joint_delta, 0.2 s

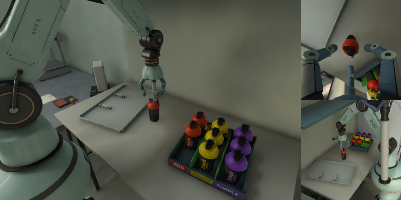R joints 7 26 108 0 43 66, 462 -61 143, -2 -1 -100, 30 -95 0, 76, tips 0 -46 147, 40 23 146, -40 23 146. Torso joints 315. Base. Camera -32 -512 516, 62 59 -51, 67 -74 -5

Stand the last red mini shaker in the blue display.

R505495508513487506501t500500500i500500500m500500500 B500500500
